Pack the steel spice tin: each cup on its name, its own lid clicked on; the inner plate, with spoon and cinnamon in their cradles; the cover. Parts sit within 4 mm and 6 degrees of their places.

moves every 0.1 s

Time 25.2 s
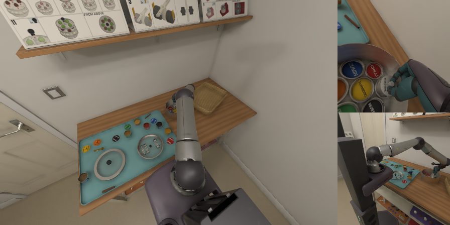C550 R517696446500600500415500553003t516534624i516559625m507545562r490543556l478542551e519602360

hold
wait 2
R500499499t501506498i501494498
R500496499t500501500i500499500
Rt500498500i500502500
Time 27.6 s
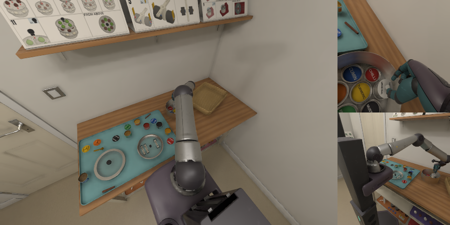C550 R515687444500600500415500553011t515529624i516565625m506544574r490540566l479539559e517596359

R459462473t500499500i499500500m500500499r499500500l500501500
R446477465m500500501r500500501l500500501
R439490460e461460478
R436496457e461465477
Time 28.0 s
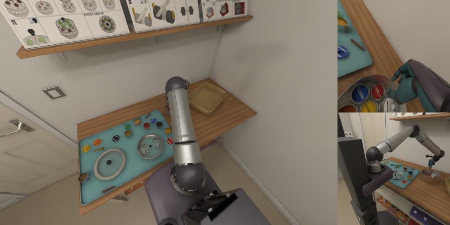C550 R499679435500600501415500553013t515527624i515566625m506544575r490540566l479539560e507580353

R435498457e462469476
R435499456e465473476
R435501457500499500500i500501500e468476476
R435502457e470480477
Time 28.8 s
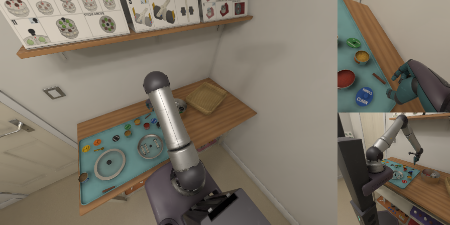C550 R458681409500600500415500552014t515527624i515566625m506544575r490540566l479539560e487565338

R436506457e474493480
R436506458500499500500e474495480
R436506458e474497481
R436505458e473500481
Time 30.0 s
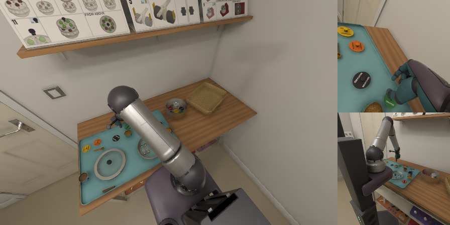C550 R398687371500600500414500551014t515527624i515566625m506544575r490540566l479539560e461566318

R437505458
R437505458
R437505458
R436505458
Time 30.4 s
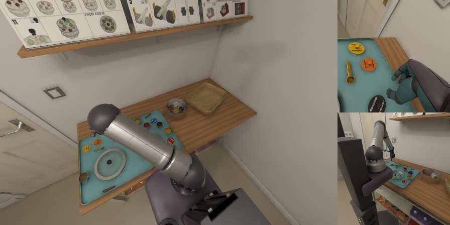C550 R378689358500600500414500551014t515527624i515566625m506544575r490540566l479539560e448573304

R436504458500499500500
R436504458e465550439
R436505458
R437505458
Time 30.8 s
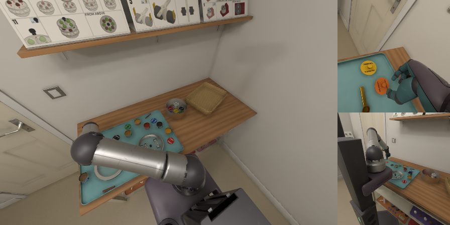C550 R360690348500600500413500550014t515527624i515566625m506544575r490540566l479539560e436587286

R442504460
R450504465
R466503475
hold
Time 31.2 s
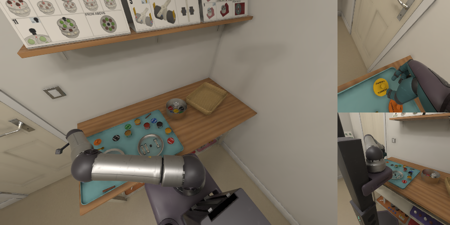C550 R342692336501600500413500550014t515527624i515566625m506544575r490540566l479539560e432602277

R494500494
hold
hold
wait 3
R503498501
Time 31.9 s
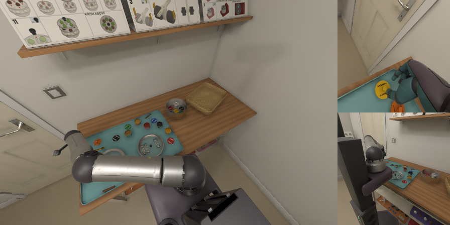C550 R341692335500600500413500550014t515527624i515566625m506544575r490540566l479539560e432603277

hold
R503498501
hold
hold
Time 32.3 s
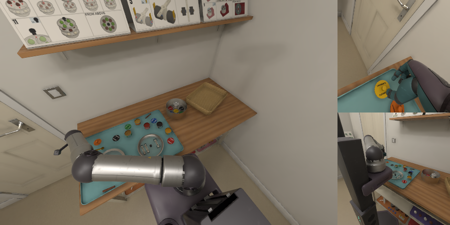C550 R341692336500600500413500550014t515527624i515566625m506544575r490540566l479539560e432603277

hold
R503512500
R504525500
R504534500
R503533500
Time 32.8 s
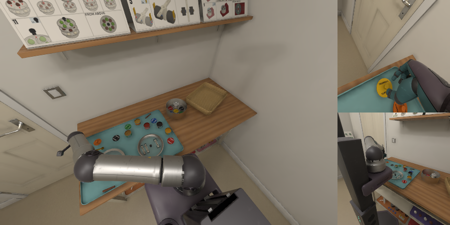C550 R342698336500600500413500550014t515527624i515566625m506544575r490540566l479539560e431606278

R503523500
hold
R502504499
Rt500504500i500496500
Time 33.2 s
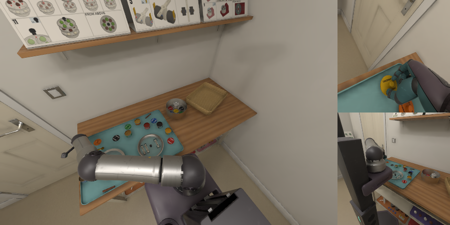C550 R342704336500600500413500550014t515527624i515566625m506544575r490540566l479539560e431610279

hold
Rt500504500
Rt500503500i500496500
Rt500503500i500496500
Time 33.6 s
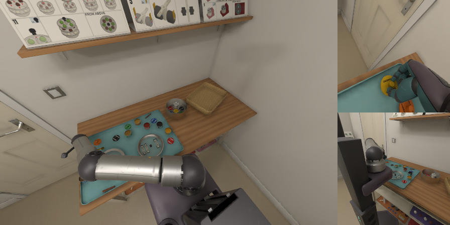C550 R342704336500600500413500550007t515531624i515562625m506544575r490540566l479539560e431610279

Rt500503500i501496500
Rt500503500i501495500
Rt499499500i500497500
Rt500503499i500496499m500500499l500500499
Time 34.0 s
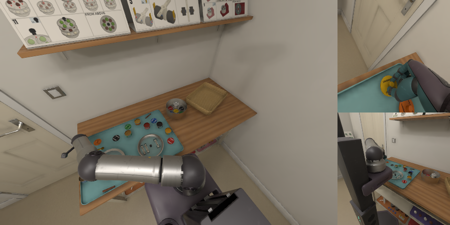C550 R342704336500600500413500550004t515532624i516559626m506544575r490540566l479539560e431610279

Rt501508498i501493497m500500497r500500497l500500498
Rt501512496i501491496l501500497
Rm500500497r500500497
Rt501512497i502490497m500500497r500500497l501501497
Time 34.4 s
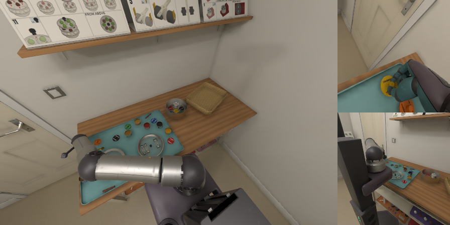C550 R342704336500600500413500550002t515534624i516558625m506544572r490540563l479539557e431610279

Rt501511497m500500497r500500497
Rt501510497m500500497r500500497l501500498
Rm500500497r500500497l500500498
hold
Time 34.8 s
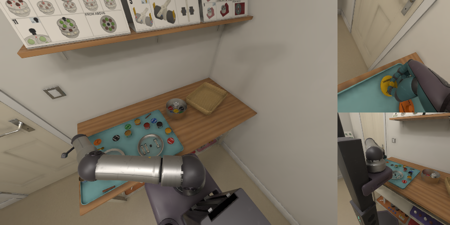C550 R342704336500600500413500550002t515534624i516558625m506544568r490540560l479539554e431610279

R501497500m500500497r500501497l500500498
R501484500e501494495
R503469500m500500497l500501498e501483492
R514454503
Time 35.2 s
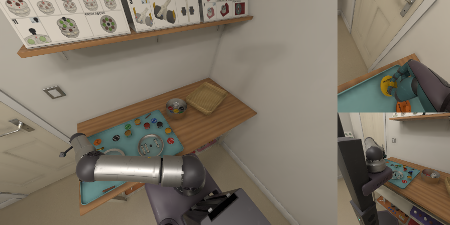C550 R342699336500600500413500550003t515534624i517558625m506544565r491541557l479540552e431608278

R529450506m500501498r499501499
R548460511500501500500
R562476514500502500500
R571489515t502510497m500500499r500502499l500501499e524436524
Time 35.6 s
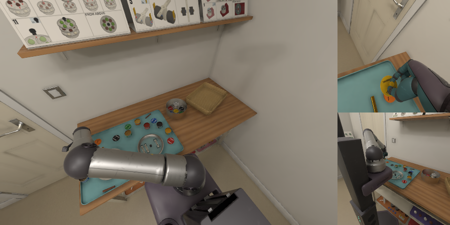C550 R356688339499600500414499551003t515534624i517558625m506545563r490542556l478541551e435589277

R573496515e529440538
R563498512500501499500e529451542
R551499509500501499500e528462543
R540499506e527472542
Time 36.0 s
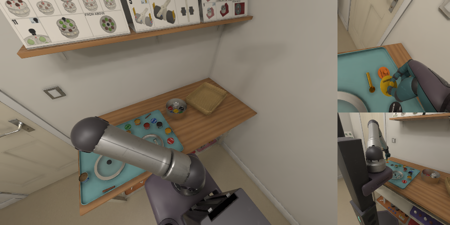C550 R374687343500600500415500553003t516534624i517558625m506545563r490543556l478542550e444572290

R536501506500501499500
R536501506
R543499509
R551497511500501500500
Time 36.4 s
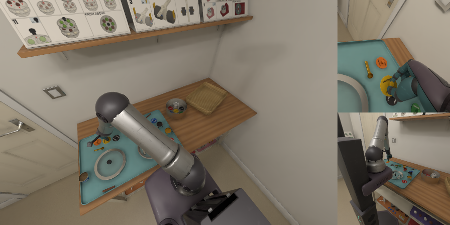C550 R386688346501600500416501554003t516534624i517558625m506545563r490543556l478542550e456565309

R559496512
R565495513500501501500
R570496514500501501500
R573497515500502501500
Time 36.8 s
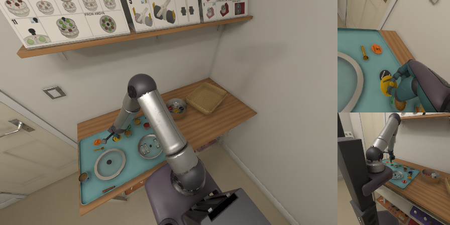C550 R406687350500600501416500555003t516534624i517558625m506545563r490543556l478542550e476562329

R575498516e569496536
R575498516499502500500e570497530
R576498516499502500500e571498524
R576498516499502500500
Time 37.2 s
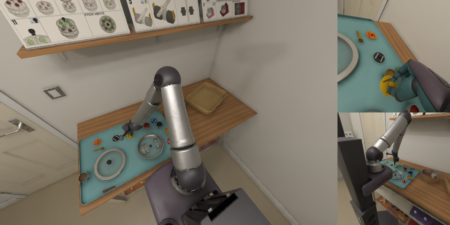C550 R426687354500600500417500556003t516534624i517558625m506545563r490543556l478542550e498560339

R576499516500502500500
R576499516500502500500
R576499516500502500500
R576498516500502500500
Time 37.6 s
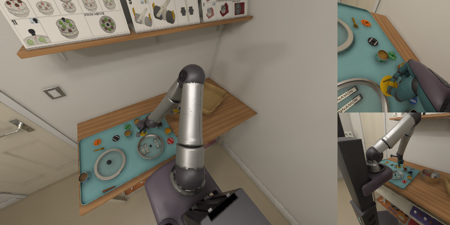C550 R452686360500600500419500558003t516534624i517558625m506545563r490543556l478542550e520560341

R576499516500502500500
R575499516500502500500
R575499516
R575499516500502500500
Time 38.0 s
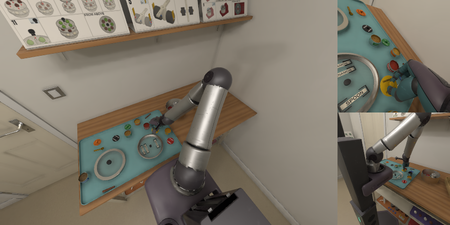C550 R475686365500600500420500560003t516534624i517558625m506545563r490543556l478542550e543561337

R572499515
R566499513500502500500
R550499510
R530499506
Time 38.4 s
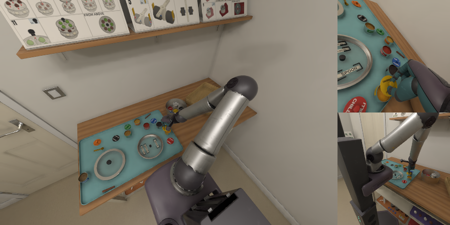C550 R494686369500600500421499561003t516534624i517558625m506545563r490543556l478542550e561563328

hold
hold
hold
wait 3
R499500498
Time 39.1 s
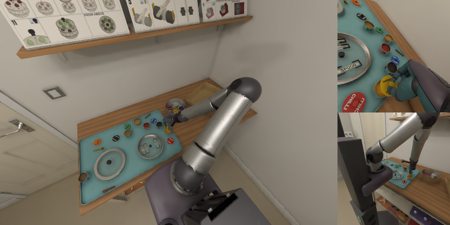C550 R496686370500600500421500561003t516534624i517558625m506545563r490543556l478542550e564564326

R498500498
hold
hold
hold
R501501499
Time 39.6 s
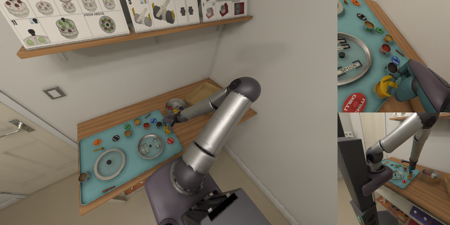C550 R496686369500600500421500561003t516534624i517558625m506545563r490543556l478542550e564564327

R502510499
R503520500
R502526500
R501526500
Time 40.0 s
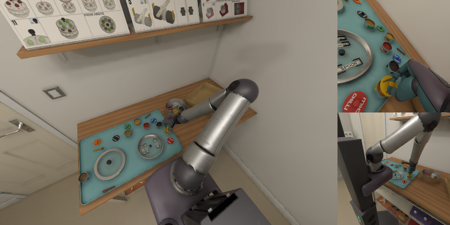C550 R496691370500600500421500561003t516534624i517558625m506545563r490543556l478542550e565568329

R501521499
R500517499
R500514499
R500513499
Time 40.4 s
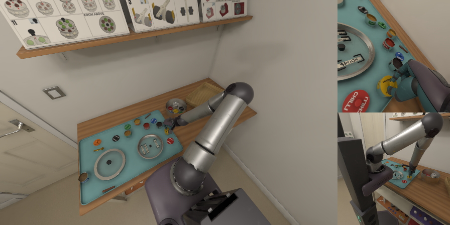C550 R496696370499600500421499561003t516533624i517557625m506545563r490543556l478542550e566573333

hold
R500509498
R501500498
R501489498
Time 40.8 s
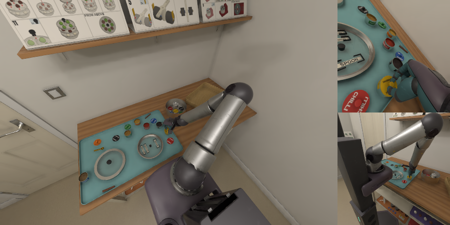C550 R496697370499600501421499561003t516533624i517557625m506545563r490543556l478542550e566574333

R500474499
R500459499
R500453499
R500456498
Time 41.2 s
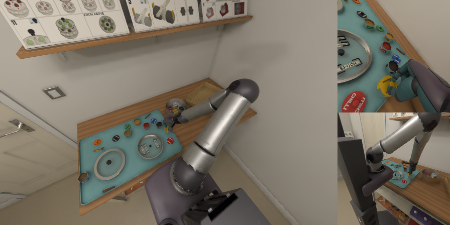C550 R497687370500600500421500561003t516533624i517558625m506545563r490543556l478542550e564565327

R500470498
R500483498
hold
hold
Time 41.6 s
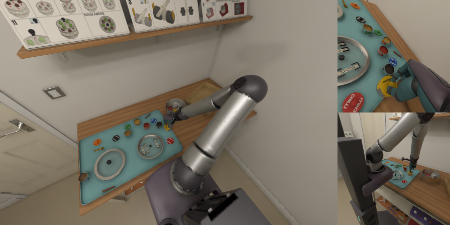C550 R497680370500600500421500561003t516533624i517558625m506545563r490543556l478542550e563559322

hold
hold
R504493513
R509488528
R515483546e495498502
